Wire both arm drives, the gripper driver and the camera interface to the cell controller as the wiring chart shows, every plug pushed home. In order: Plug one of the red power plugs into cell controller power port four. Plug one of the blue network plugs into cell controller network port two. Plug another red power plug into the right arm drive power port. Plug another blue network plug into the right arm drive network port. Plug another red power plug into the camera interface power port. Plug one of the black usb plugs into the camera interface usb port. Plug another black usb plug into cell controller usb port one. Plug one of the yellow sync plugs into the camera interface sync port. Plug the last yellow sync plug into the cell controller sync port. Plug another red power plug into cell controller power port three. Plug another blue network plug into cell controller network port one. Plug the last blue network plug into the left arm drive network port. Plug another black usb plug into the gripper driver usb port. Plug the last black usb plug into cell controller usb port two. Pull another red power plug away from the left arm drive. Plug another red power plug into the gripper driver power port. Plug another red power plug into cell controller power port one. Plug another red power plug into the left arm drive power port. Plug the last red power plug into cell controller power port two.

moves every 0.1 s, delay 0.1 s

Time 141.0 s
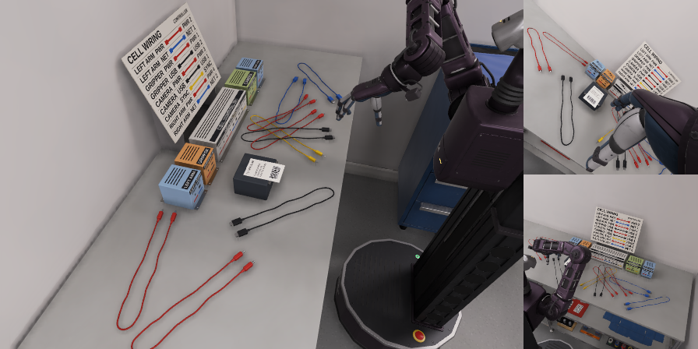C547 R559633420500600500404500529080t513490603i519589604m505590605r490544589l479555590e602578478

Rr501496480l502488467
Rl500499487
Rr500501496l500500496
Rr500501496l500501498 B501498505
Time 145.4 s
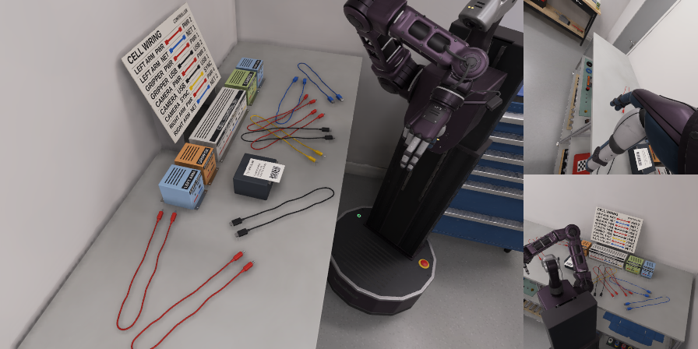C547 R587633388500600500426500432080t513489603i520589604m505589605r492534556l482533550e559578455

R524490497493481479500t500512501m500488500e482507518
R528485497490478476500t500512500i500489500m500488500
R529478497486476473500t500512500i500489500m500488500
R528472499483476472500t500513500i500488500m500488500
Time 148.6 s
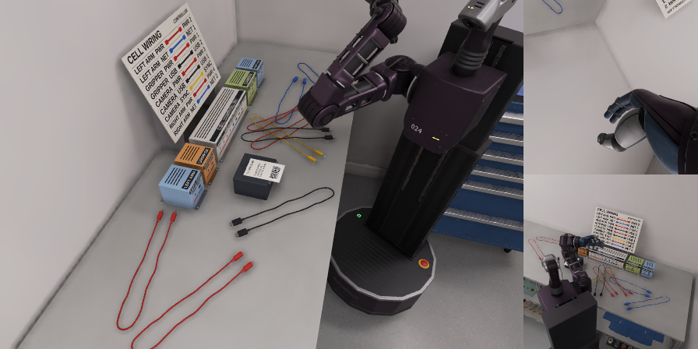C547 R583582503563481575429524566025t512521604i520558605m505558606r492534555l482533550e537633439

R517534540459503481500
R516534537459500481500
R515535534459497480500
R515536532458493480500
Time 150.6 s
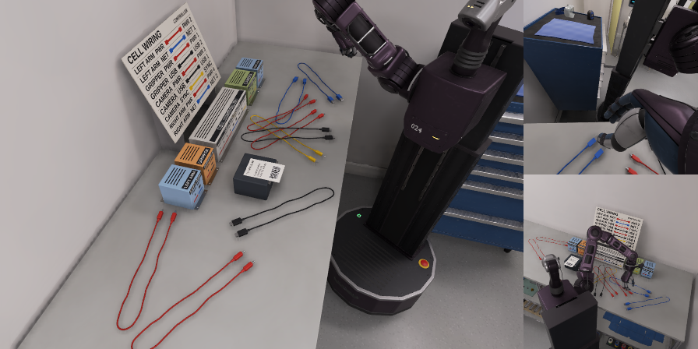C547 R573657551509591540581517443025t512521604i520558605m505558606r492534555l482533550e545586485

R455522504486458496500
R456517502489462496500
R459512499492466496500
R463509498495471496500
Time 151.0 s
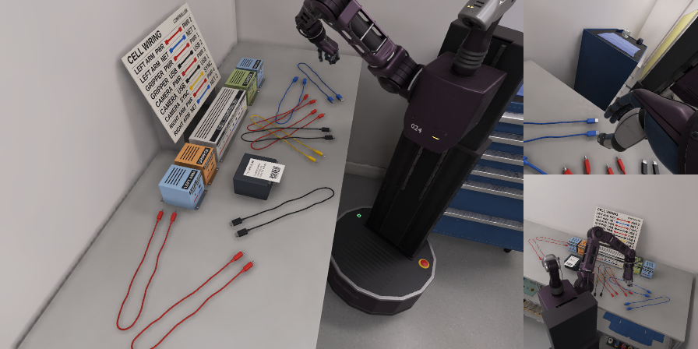C547 R555665552498597524600503493025t512521604i520558605m505558606r492534555l482533550e543587485

R469506497497476498500
R475504498498481498500
R487501498499489499500
R495500499
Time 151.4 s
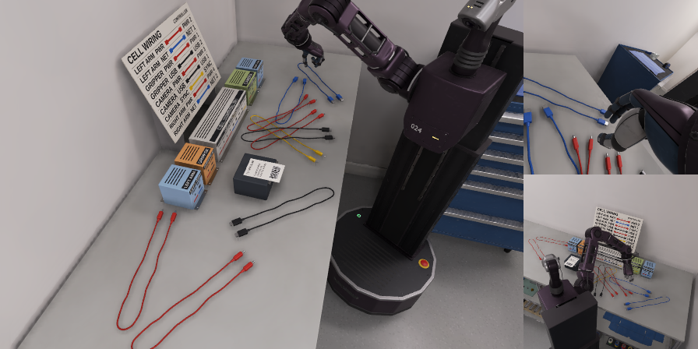C547 R543668551496598518597499524025t512521604i520558605m505558606r492534555l482533550e542589482

hold
hold
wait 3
R502499499
hold
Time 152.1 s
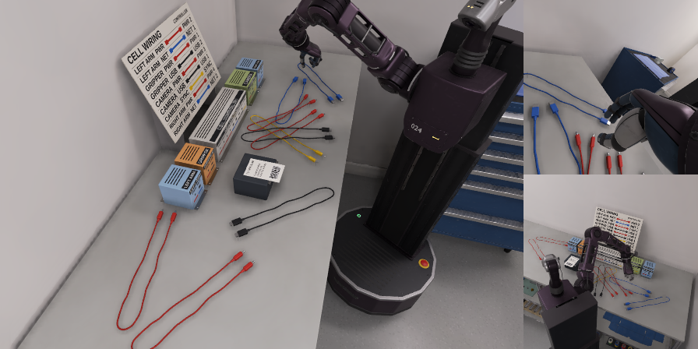C547 R542668551496598518597500525025t512521604i520558605m505558606r492534555l482533550e542588482

hold
R501499499
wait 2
R500505499500506500500
R499511499501512500500
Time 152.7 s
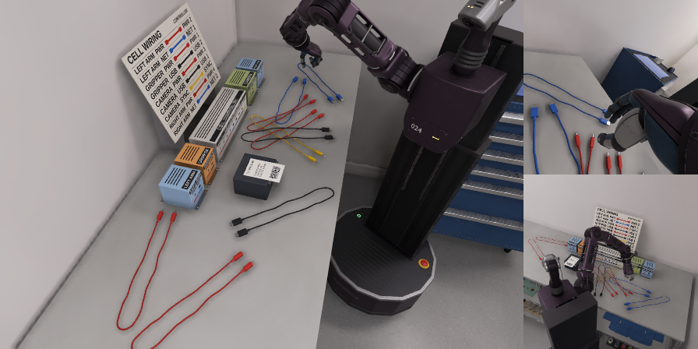C547 R543668551496598518597500525025t512521604i520558605m505558606r492534555l482533550e542589483

R497521499500519500500
R496528499500523500500
R496533500500526500500
R496534500500526501500
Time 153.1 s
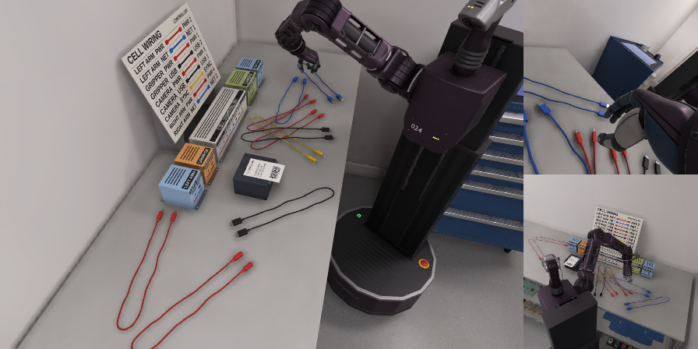C547 R541677550501598519600499498025t512521604i520558605m505558606r492534555l482533550e536598490

R497534499500526501500
R498531499500524501500
R499526499500519500500
R499520499500514500500
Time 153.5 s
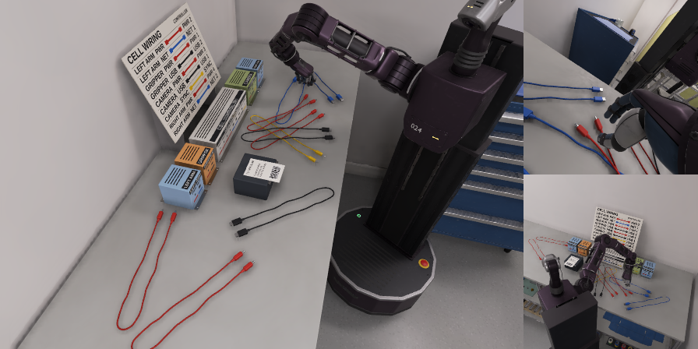C547 R540690550507598518593500464025t512521604i520558605m505558606r492534555l482533550e532609499

R500511499500508501500
R501504499
hold
hold
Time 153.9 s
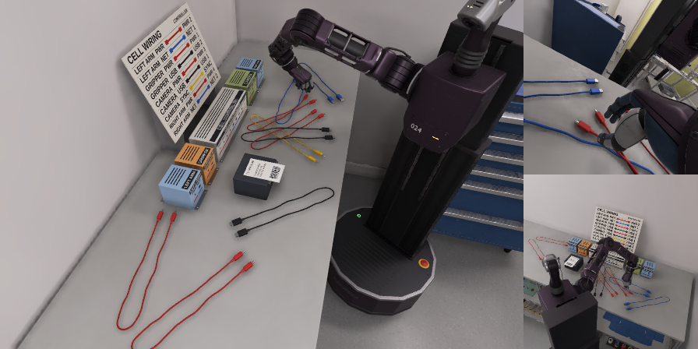C547 R540694550508598517589500455025t512521604i520558605m505558606r492534555l482533550e532611502

hold
R504504504
R507510508
R509515511
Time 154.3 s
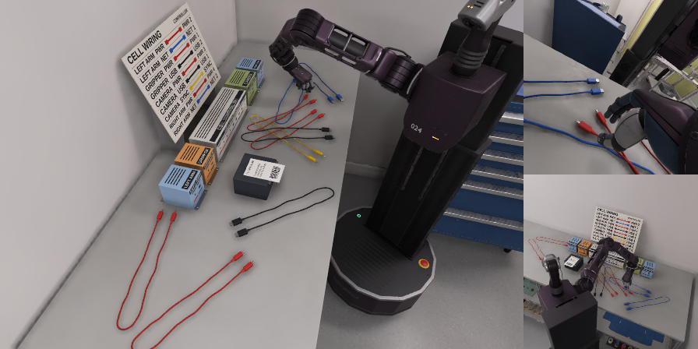C547 R541696552508598517589500455025t512521604i520558605m505558606r492534555l482533550e532613503

R509516511501499500500
R508516508
R505515505
R503513502500500500500
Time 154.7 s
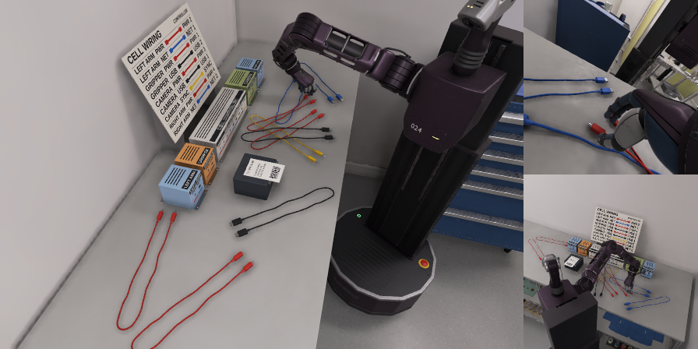C547 R544703556508598518590500456025t512521604i520558605m505558606r492534555l482533550e532617508

R501511500
R501506499
hold
hold
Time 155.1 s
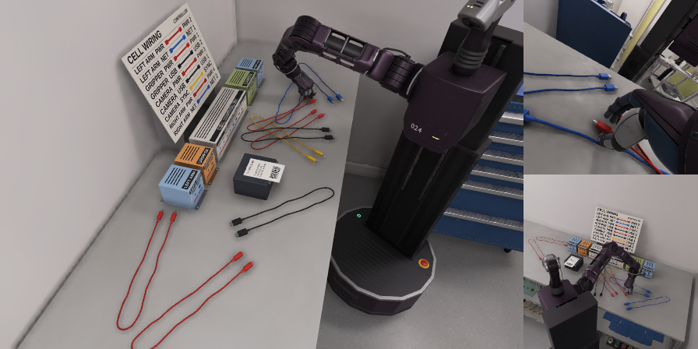C547 R544706556509598517590500456025t512521604i520558605m505558606r492534555l482533550e532619509

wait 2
R500500499
R500501499
R500501499
R500501499
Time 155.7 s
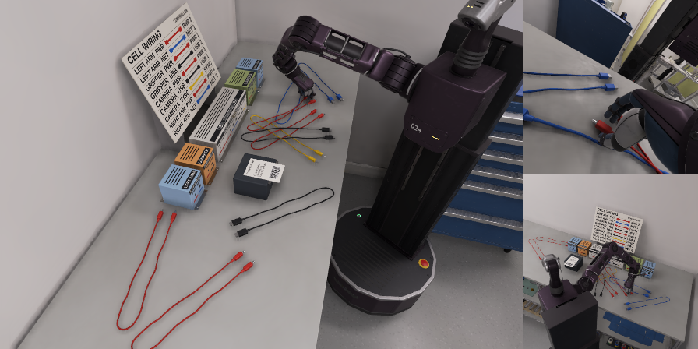C547 R544706556509598517590500456025t512521604i520558605m505558606r492534555l482533550e532620509

R501501499
R501502499
hold
R500501499
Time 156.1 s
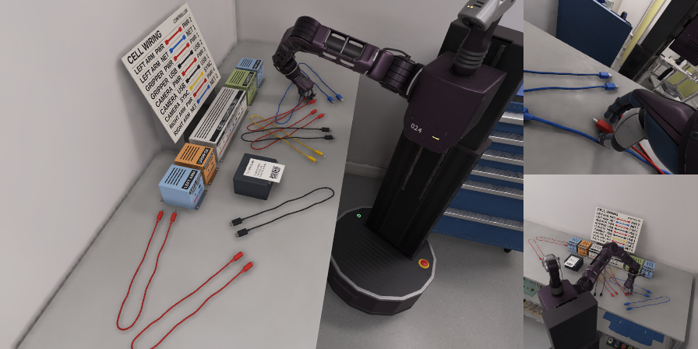C547 R544707556509598517590500456025t512521604i520558605m505558606r492534555l482533550e532620509

R501501499
R501502499
hold
R500499499
Rm500501500
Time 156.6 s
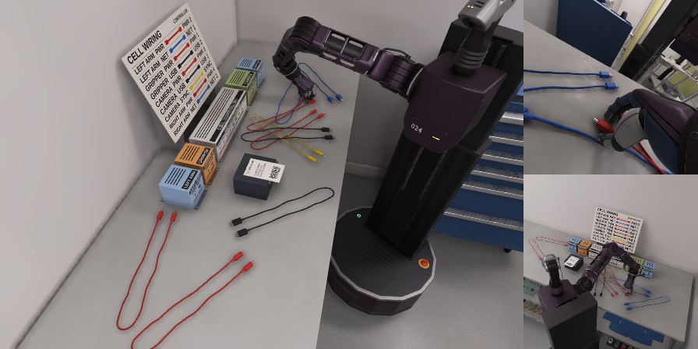C547 R544707556508598518590500456025t512520604i520558605m505558605r492534555l482533550e532620509

Rt501500500
R501500499
hold
hold
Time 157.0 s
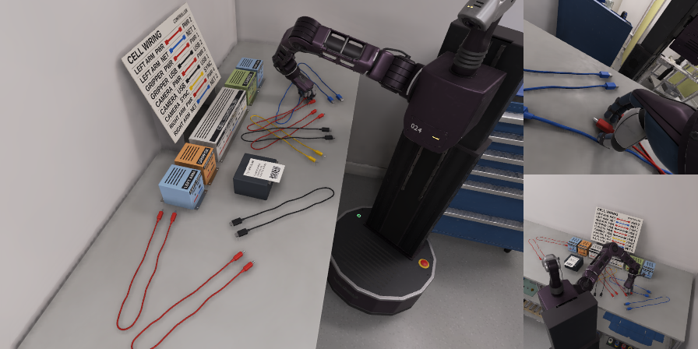C547 R544707556508598517590500456025t513520604i520558605m505558605r492534555l482533550e532620509

R502499500t500505500i500496500m500496500
Rm500495500
R502499499i500496500
Rt500504500i500495500m500495500
Rt500504500m500495500
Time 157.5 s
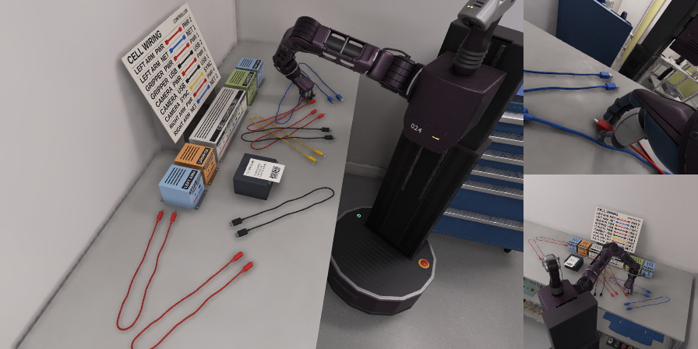C547 R544707556509598517590500456016t513525604i520554605m505554605r492534555l482533550e532620509

Rt500504500i500495500m500495500
Rt500504500i500495500m500495500
Rt500499500i500497500m500499500
Rt500506498i500498499m500498499
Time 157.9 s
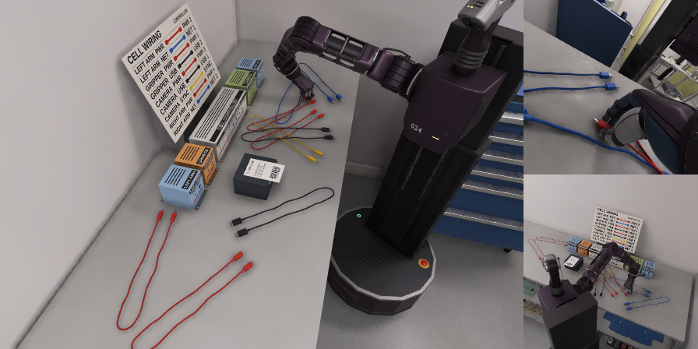C547 R544707556509598517590500456009t513527605i520549606m505549606r492534555l482533550e532620509

Rt501512496i499497498m500496497r500500498l500500498
Rt501516495i499495498m500494497l501500498
Rt501514495r500500497
Ri499493498l501500498
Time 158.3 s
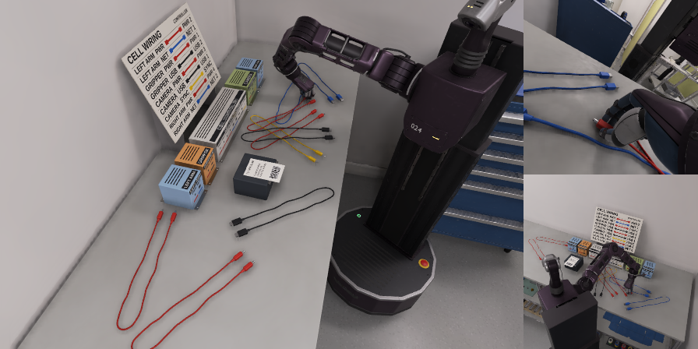C547 R544707556508598517590500456007t513529604i520550605m506549605r492534554l482533549e532620509

R501492499r500500498
R501480499500499500500t501512496m499493497r500500498l500500498
R496470492500494500500
R488466480500486500500r500500498l500500498
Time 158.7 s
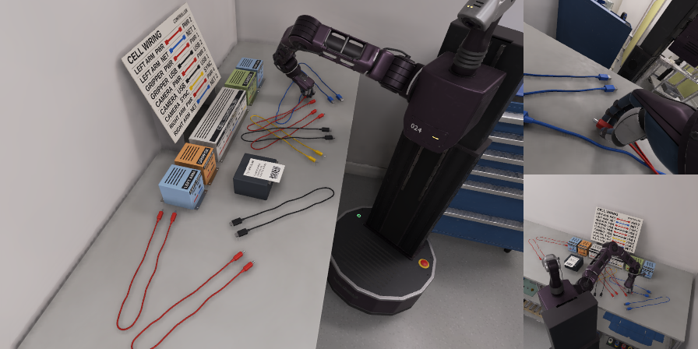C547 R544702556508598517590500457007t513529604i520549605m506549605r492533551l483533547e532616506

R479470467500478500500
R473478458500473500500r500500498l500501498
R470486454500471500500
R469490454500471500500
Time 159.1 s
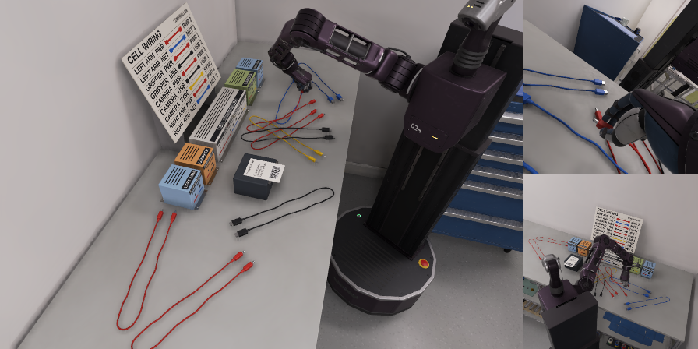C547 R535692543502598519599501486007t513529604i520549605m506549605r492533549l482533545e531606486

R469491454500471499500r500501499l500501499
R470491454500471500500
R470493454500472500500
R470495454500472500500e511494461
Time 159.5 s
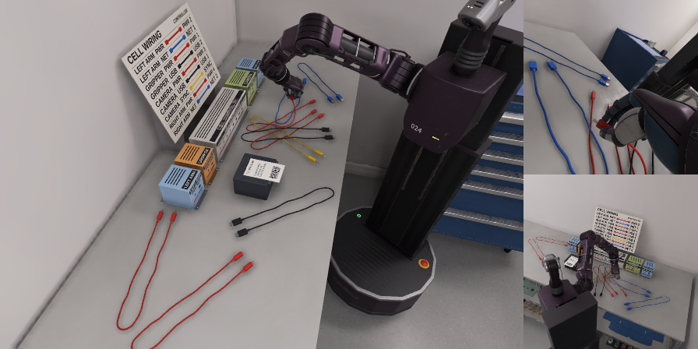C547 R523688524495598519596500526007t513529604i520549605m506549605r492534548l482535544e535602465

R470497454500471500500r499501499l500501499
R470498455499471501500
R470500455499471501500
R469500454499471500500
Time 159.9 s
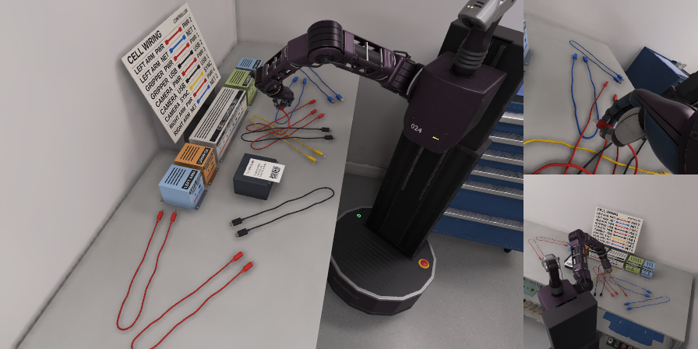C547 R511687505488598515579500562007t513529604i520549605m506549605r491535547l482535543e540601451

R469501455500471500500
R467503456500471501500
R464507464500473501500
R461513477500476501500
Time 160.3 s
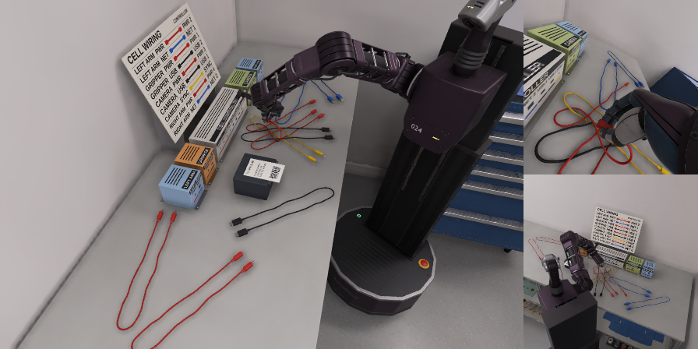C547 R498689487483598509548500588007t513529604i520549605m506549605r491535547l482536543e543604441

R462517491500482501500
R468517501499488501500
R480511505499494501500
R492505504
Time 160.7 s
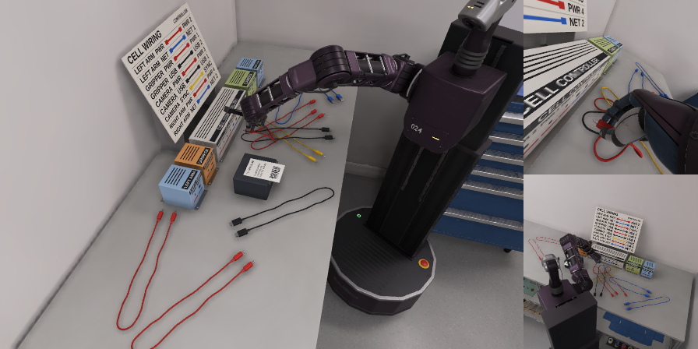C547 R484695483481598505527500596007t513529604i520549605m506549605r491535547l482536543e538612444

hold
hold
hold
R501499501
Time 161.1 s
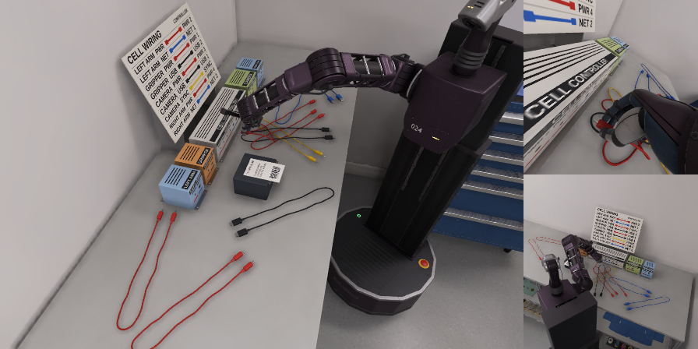C547 R482696484480598505526501596007t513529604i520549605m506549605r491535547l482536543e538613444

hold
hold
hold
R498500502
R494501504501500500500
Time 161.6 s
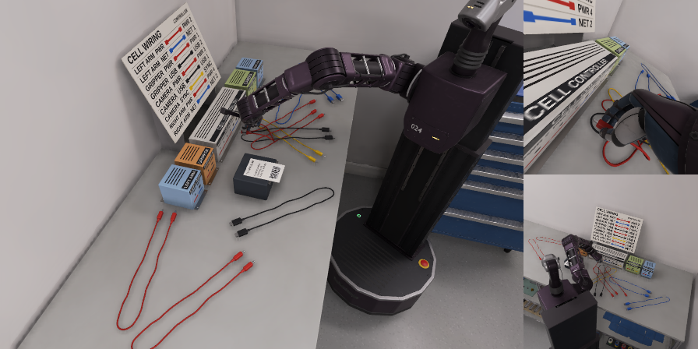C547 R482696484480598505527501596007t513529604i520549605m506549605r491535547l482536543e538613444

R491502505
R491502505501501501500
R492501505
R493500505
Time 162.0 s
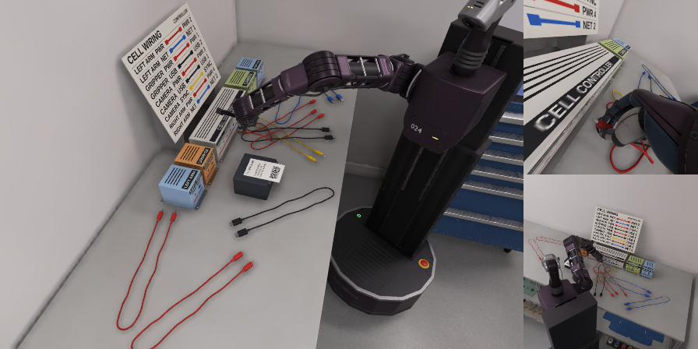C547 R478697486480598506528499596007t513529604i520549605m506549605r491535547l482536543e535616446

R493500503
R494500502
R495500502
R496499502e498507500
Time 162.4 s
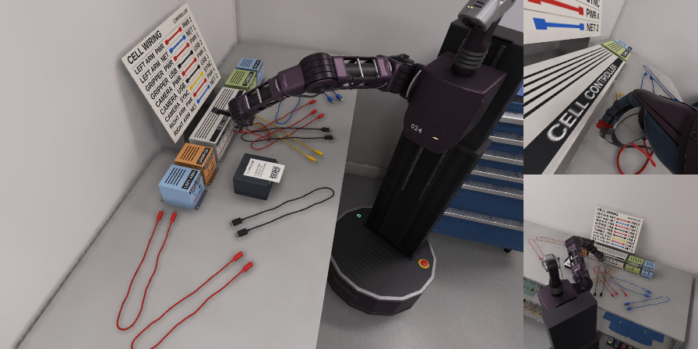C547 R475697487480598506528500596007t513529604i520549605m506549605r491535547l482536543e534618448

R497499501e499506499
R497499500e499506499
R498499500t503512496i498493497r500501499e499506499
R498499501e499506499
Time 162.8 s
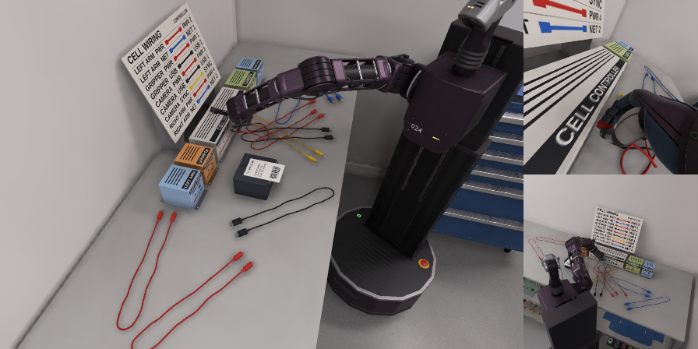C547 R474697487480598506527499596007t513529604i520549605m506549605r491535547l482536543e534621448

Re499504499
hold
hold
hold
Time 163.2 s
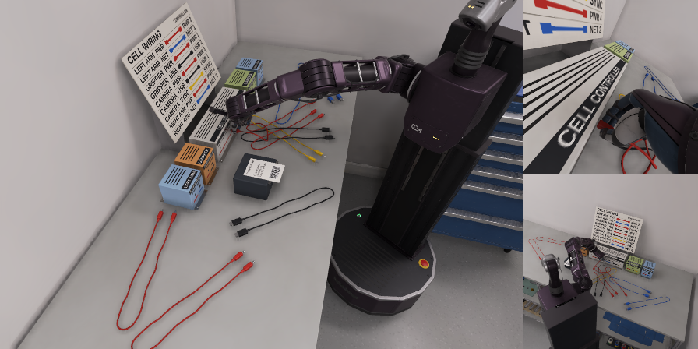C547 R473697487480598506528500596007t513529604i519549605m505548605r491536547l482536542e534621447

Rt503516494i499492497m499493497
R499500500t504524490i499488495m499489495r500500501
R498500500t505525489i498488495m499489494
R496500500t505525489
R495500501i497488495m500489494e497508501
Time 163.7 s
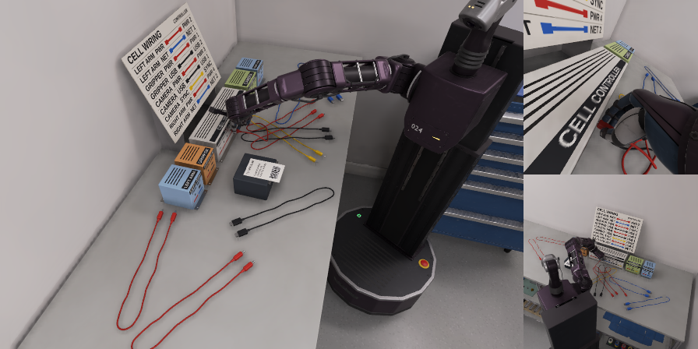C547 R473697487480598506528500596006t513529604i519549605m504548604r491536547l482536543e533622447

R494500501e498509500
R493500501e498509500
R491501501e498508502
R490501500e497509502
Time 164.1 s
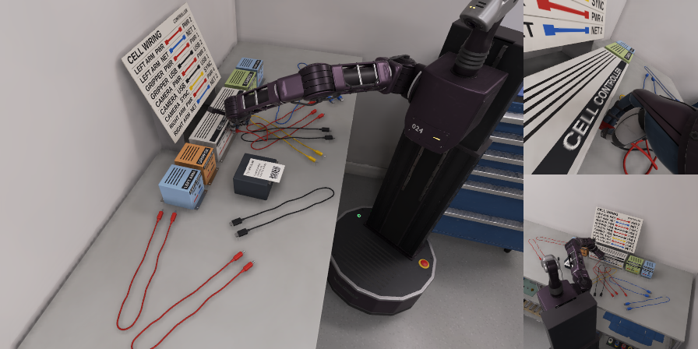C547 R472697488481598506528499596006t510529604i518549605m506548604r491536547l482536543e533625447

R490502500e498510501
Rt506525488r500500499
hold
R494501499
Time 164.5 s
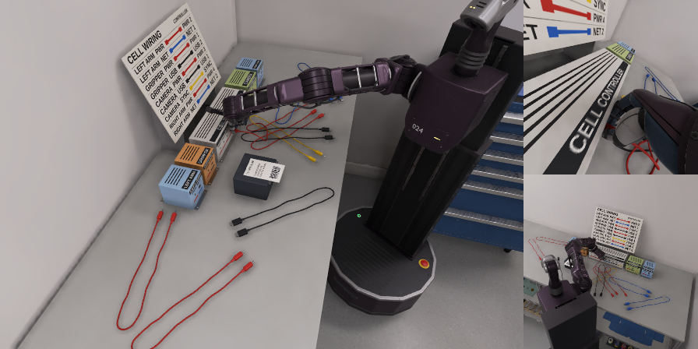C547 R470697488481598506528499596006t508530603i518549605m507549605r491536547l482536542e533627447

hold
hold
R498500499
R501500499
R503500499
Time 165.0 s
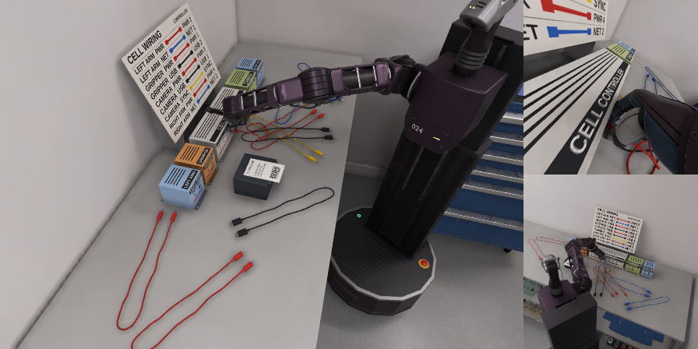C547 R471697488480598506528499596006t509530603i518549605m507549605r491536547l482536542e533626446

R505499499
R505499499
hold
Rt504524489m497487494
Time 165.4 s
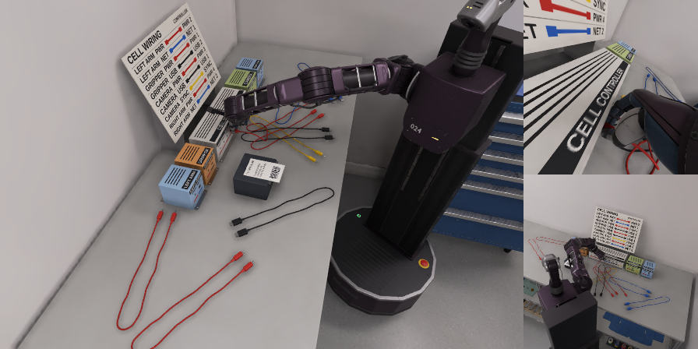C547 R471697488480598506527500596006t511530604i518549605m507549605r491536547l482536542e534625445

hold
hold
R501499500
R499499501
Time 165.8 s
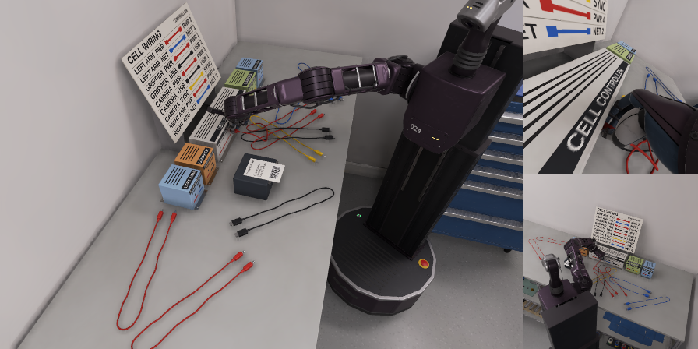C547 R471697488480598506527500596006t510530604i518549605m503549605r491536547l482536542e534625445

R498499501
hold
hold
hold
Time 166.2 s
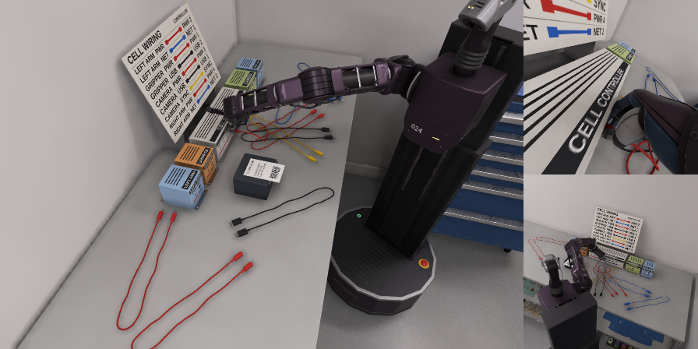C547 R471697488480598506527499596006t509530604i518549605m503549605r491536547l482536542e533626446

R500499500t502513496i500493498m501493497
R500498500t501500500i500499500m500499500
R500497500t500498500i500502500m500502500
R500495500t500496500i500504500m499504500
R502489499i500504500
R505483499i500503500
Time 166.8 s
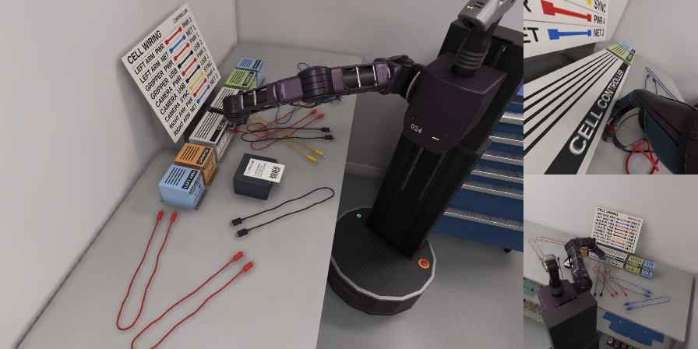C547 R471695488480598506527500596014t509526604i518552605m502552605r491536547l482536542e533624446

R509480498
R512482497t501499500m501501500r500500501l500500501
R509488498t502499500i501500500m502501500r500499503l500499503
R504494499t503499500m502501500r500498506l500499504
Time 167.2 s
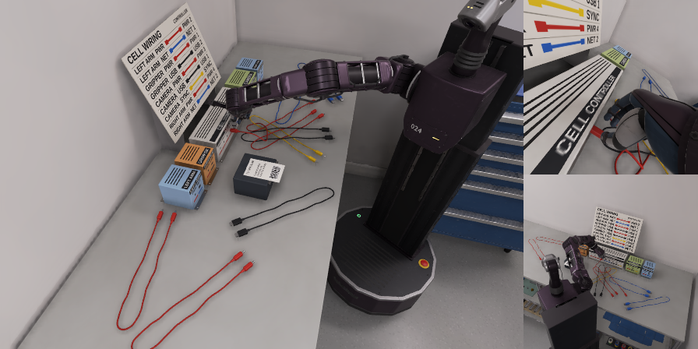C547 R474689487480598506527500596016t509525604i518554605m503554605r491535548l481535543e536618443

Rm502501500l500499503
Rr500500503l501497503
Rt501500501i501501500r500501503l501498503
R505499504500503500500t501495501i501506500m501505500r500500502
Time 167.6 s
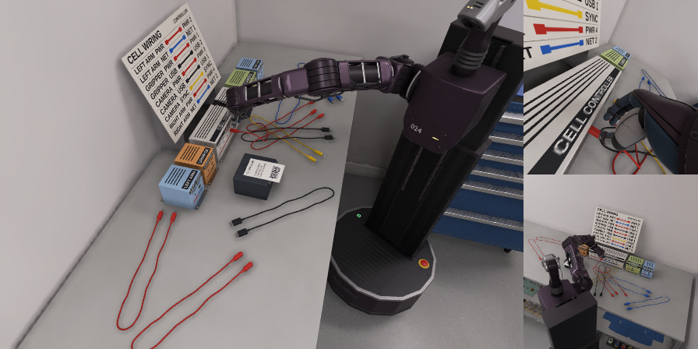C547 R474689487480598506527500596017t512524604i519554605m505554605r492534553l482532548e536618443

R511499512500508500500
R519499523500512500500r500500501l500500501
R528498533500516500500m500502500r500500501
R533497540500517500500
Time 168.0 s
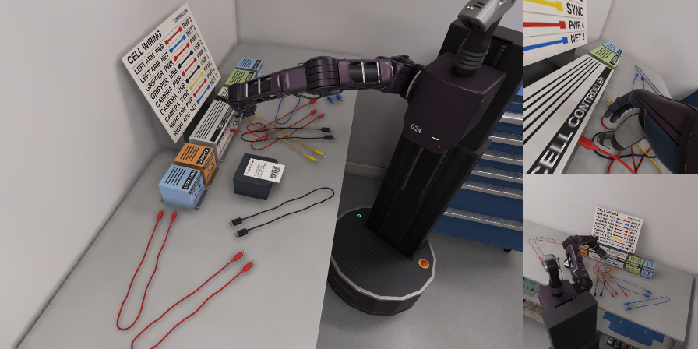C547 R480689496481598509541500591027t512520605i520560605m505559605r492534555l482532549e536617445

R536497544500518500500
R536498545500518500500
R536497544500518499500
R536497544500518499500
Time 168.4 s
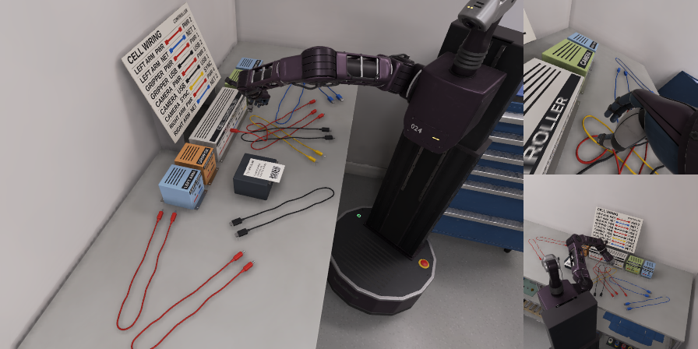C547 R493688514484598513562500578028t512519605i520560605m505560605r492534555l482532550e534613452

R536498544500519500500e493493529
R536498545500519500500
R535499545500518500500
R536499545501518500500
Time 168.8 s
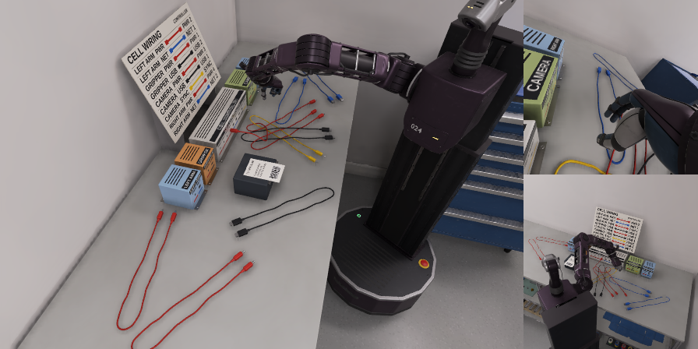C547 R507687532488598516580500560028t512519605i520560605m505560605r492534555l482532550e531611464

R535500544501518500500
R536500544500518500500
R535501544500518500500
R536502544500518499500
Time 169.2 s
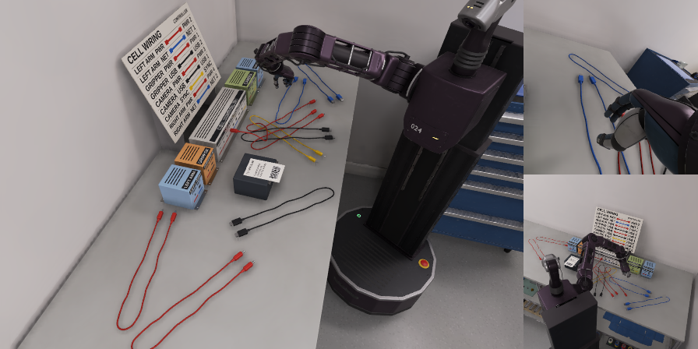C547 R520688550492598518592500538028t512519605i520560605m505560605r492534555l482532550e529612479

R535502544501518499500
R535502544501518500500
R535501544501518500500
R535502543500518500500
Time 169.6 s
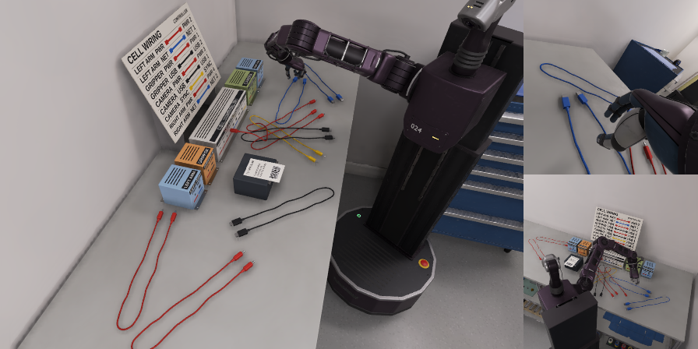C547 R534689569498598520599500514028t512519605i520560605m505560605r492534555l482532550e529616497

R534504542500519500500
R527509534500518500500
R517513520500516501500
R507512508499511501500
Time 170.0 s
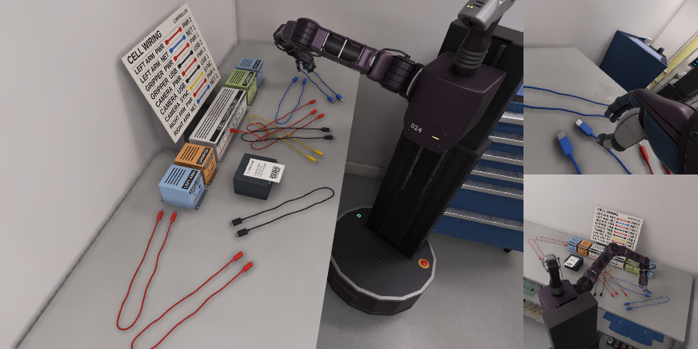C547 R544692583503598519599500489028t512519605i520560605m505560605r492534555l482532550e533623514

R502506501500506500500
hold
hold
hold
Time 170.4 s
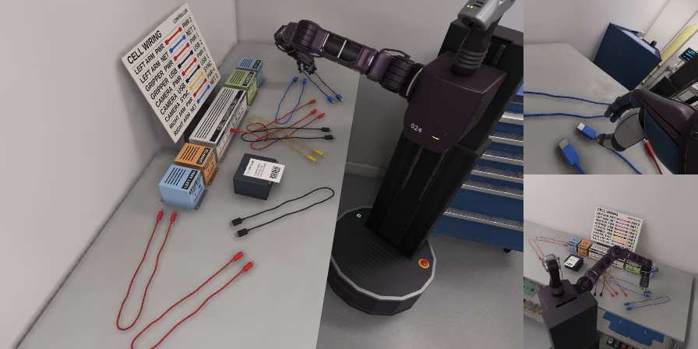C547 R544694583504598519599499484028t512519605i520560605m505560605r492534555l482532550e534625517

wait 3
R500499498
hold
hold
R500500499
hold
hold
R501505502500500501500
